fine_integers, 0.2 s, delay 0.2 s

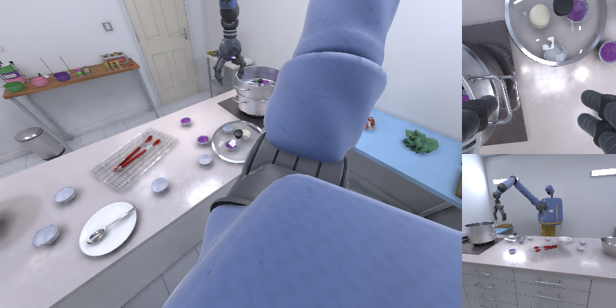R 491 -831 319, 0 -2 -100, 57 82 -2, 98, tips 0 -61 177, 15 59 178, -15 59 178. Base. Head -62 48. Camera 90 -79 664, 31 -59 -75, -88 -47 0
49108,-83066,31861,9345,29981,-254,9754,0,-6076,17674,1517,5947,17827,-1517,5911,17808,0,0,0,-10837,8395

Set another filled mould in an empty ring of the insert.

51789,-73702,29301,5522,30956,-70,9800,0,-6086,17675,1517,6030,17809,-1517,5987,17798,3,-2,1,-10817,8394
